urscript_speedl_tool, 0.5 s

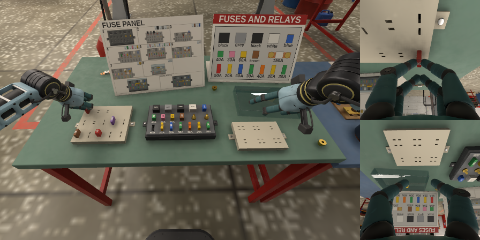R 295 371 346, -1 87 50, -100 0 -2, 41, tips 18 -29 131, 19 29 131, -19 66 131, -19 -66 131. L -391 487 472, -1 87 50, -100 -1 -2, 5, tips 19 9 131, 19 -12 131, -19 -6 131, -19 7 131. Base. Head 0 52. Camera 541, 0 78 62, 100 0 0

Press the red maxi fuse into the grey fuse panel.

speedl(in_tool([0.000, 0.000, 0.000, 0.00, 0.00, 0.00]), a=5) # right
rq_move(161) # right
set_thumb([0.000, 0.000, 0.000]) # right
set_index([0.000, 0.000, 0.000]) # right
set_middle([0.000, 0.000, 0.000]) # right
set_ring([0.000, 0.000, 0.000]) # right
speedl(in_tool([-0.034, -0.011, -0.068, 0.00, 0.00, 0.00]), a=5) # left
rq_move(255) # left
set_thumb([0.000, -0.036, -0.026]) # left
set_index([0.000, 0.051, -0.047]) # left
set_middle([0.000, 0.048, -0.050]) # left
set_ring([0.000, -0.051, -0.049]) # left
set_base([0.000, 0.000, 0.000])
set_head([0.00, 0.00])
